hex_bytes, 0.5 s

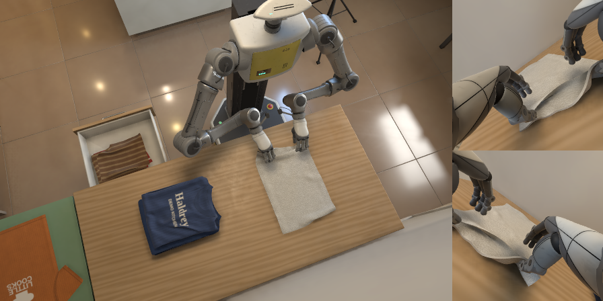R 218 1601 538, 20 94 -29, 39 -35 -85, 39, tips 14 23 134, 25 79 135, 7 79 135, -11 79 132. L 366 1601 589, 3 94 -35, -23 35 91, 39, tips 14 -23 134, 25 -78 135, 6 -78 135, -12 -79 132. Base. Camera 2459, 0 94 33, 100 0 0

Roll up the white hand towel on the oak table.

7E6934800B6A84884F8A58007F180080080E80080080E8007FB80F8007E86CC80648985E7B88BB80080E8008007F18008007F18008007F1800800800800
